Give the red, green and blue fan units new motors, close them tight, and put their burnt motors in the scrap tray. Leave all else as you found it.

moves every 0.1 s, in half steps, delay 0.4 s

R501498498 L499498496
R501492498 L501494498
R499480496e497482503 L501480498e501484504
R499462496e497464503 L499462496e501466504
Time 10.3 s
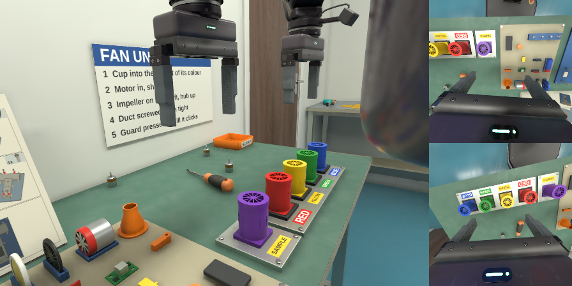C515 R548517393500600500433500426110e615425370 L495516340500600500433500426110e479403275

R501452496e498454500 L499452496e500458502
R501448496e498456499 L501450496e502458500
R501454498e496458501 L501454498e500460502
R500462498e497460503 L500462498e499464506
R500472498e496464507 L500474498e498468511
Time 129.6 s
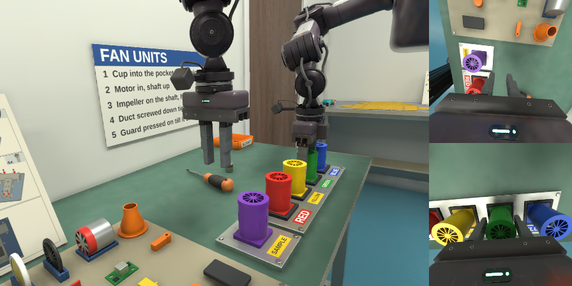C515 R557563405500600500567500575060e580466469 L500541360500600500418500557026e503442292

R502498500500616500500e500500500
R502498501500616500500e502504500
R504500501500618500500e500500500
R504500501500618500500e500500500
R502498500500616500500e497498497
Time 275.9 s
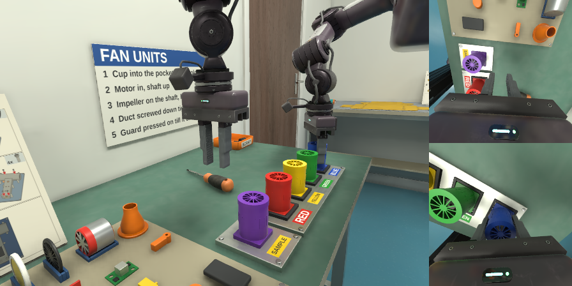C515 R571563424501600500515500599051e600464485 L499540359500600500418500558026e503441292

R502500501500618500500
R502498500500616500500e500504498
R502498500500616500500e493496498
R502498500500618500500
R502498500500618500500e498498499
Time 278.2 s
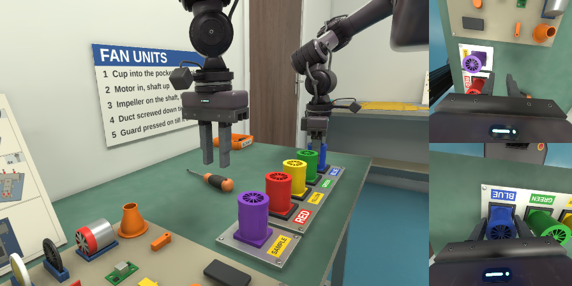C515 R571563424500600500458500409060e605471485 L499540359500600500418500558026e503441292

R504498499500478502500e494490499
R504500499500452502500
R502500500500426500500
R502498500500408500500
R502498500500400500500e484476500
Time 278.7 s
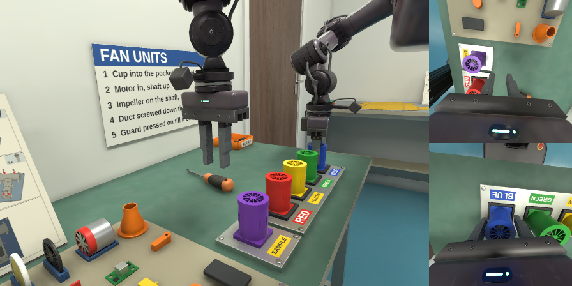C515 R571563424500600500459500409060e605472485 L499540359500600500418500558026e503441292

R504500501500398500500
R502500501496398507500
R502502500489398513500e531476519
R504502501484396512500
R502502501482396510500
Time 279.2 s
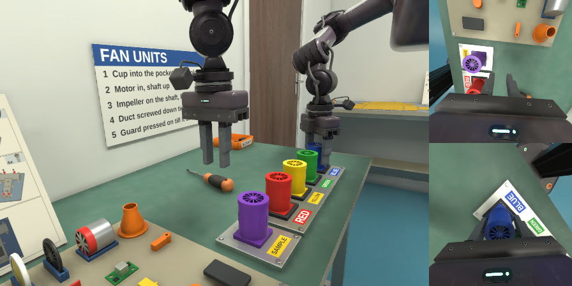C515 R571563424500600500537500407060e602467485 L499540359500600500418500558026e503441292

R502502500479398507500
R502502500478398503500e492476500
R502502500479396499500
R500502500481400496500
R502502500486420493500
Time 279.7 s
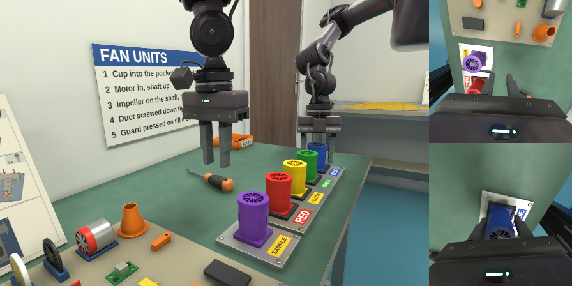C515 R571564424497599484598499479060e608461489 L500540360500600500418500558026e503441292

R502500500490442494482
R504500499495468497500
hold
hold
hold
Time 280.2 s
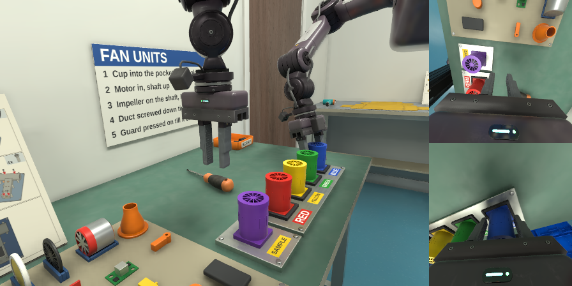C515 R571565424520594474579500561060e600456486 L499541359500600500418500558026e503441293

hold
hold
hold
R502500500500532500500
R502500500500566500500e558512527
R502500501500590500500
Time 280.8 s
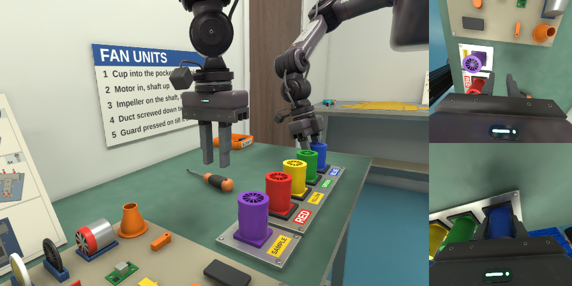C515 R571565424523594475573500568049e596456485 L499540359500600500418500558026e503441292

R502500501500604500500
R502500501500606500500e590518522
R502500501500602500500
R502500501500590500500
R502500501500578500500
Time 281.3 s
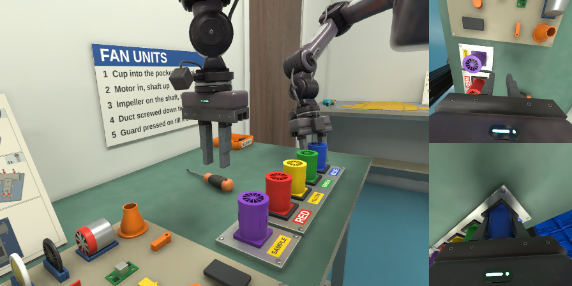C515 R571565423507594466598500521049e608458490 L499540359500600500418500558026e503441292

R505500503500564498500
R505500503500554498500
R505500503501544498500
R504500501500536500500e503506497
R501500498500522500500
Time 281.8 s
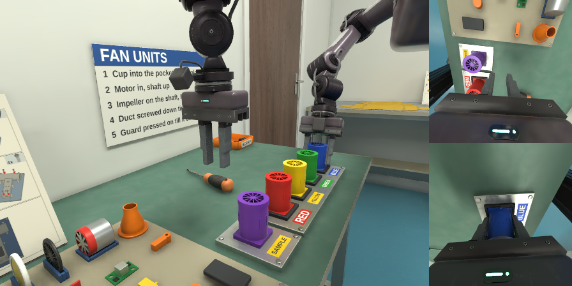C515 R571565423479594472580500440049e629464493 L499540359500600500418500558026e503441292

hold
hold
R500500498500504500517
hold
hold
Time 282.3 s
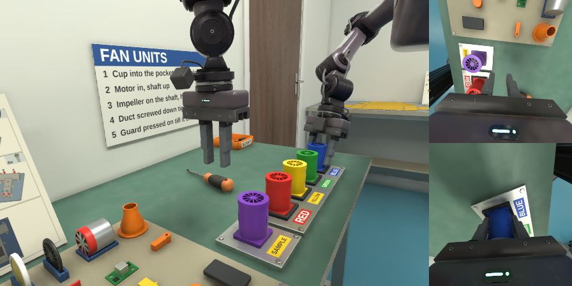C515 R571565424472594480559500419049e632466493 L500540360500600500418500558026e503441293

hold
hold
hold
hold
hold
R504486499501500498500
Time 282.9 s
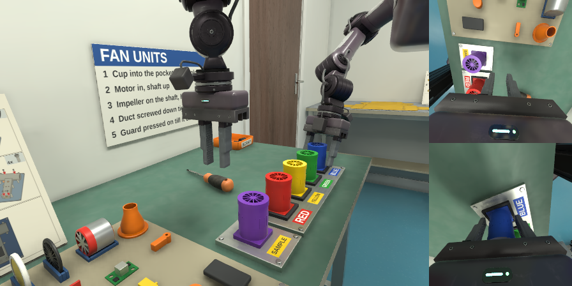C515 R571565424472594480558500419066e632466493 L499540359500600500418500558026e503441293

R504468499503498495500
R502440500504498493500
R504420501507500488500
R508410506511500485500e445450503
R510410518513500485500
R518426541513500485500
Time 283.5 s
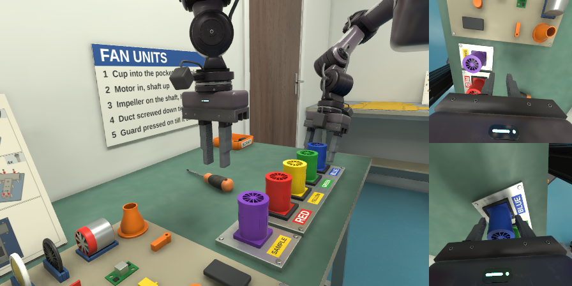C515 R571560424475595482558500419066e631465493 L499540360500600500418500558026e503441292

R525446562511500485500
R532464581509500486500
R536476592509500486500e562470502
R533482587509500487500e556466501
R528486574508500490500e540468497
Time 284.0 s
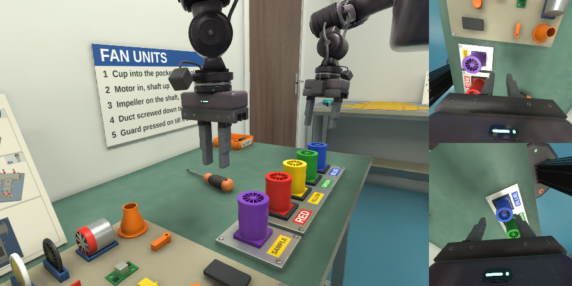C515 R574538430487599491558501419066e623452494 L499541359500600500418500558026e503441293

R518490551504500493500e521472495
R511492528503500495500
R505496511
R503498503
hold
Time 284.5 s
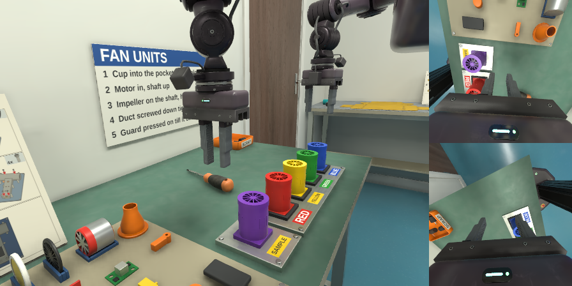C515 R582532453498600499558500419066e639443495 L500540360500600500418500558026e503441292

hold
hold
hold
hold
hold
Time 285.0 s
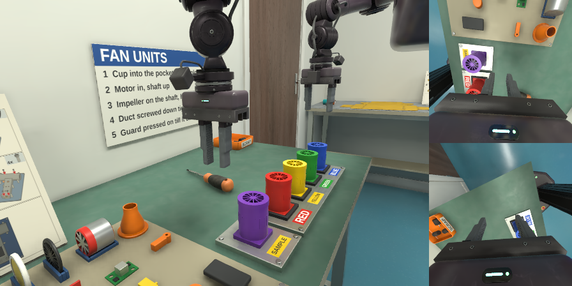C515 R582532455500600500558500419066e641441494 L499540360500600500418500558026e503441293

hold
hold
hold
hold
hold
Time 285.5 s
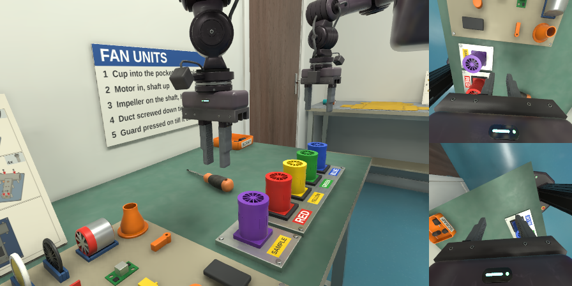C515 R582532455500600500558500419066e641441494 L499540360500600500418500558026e503441293

done
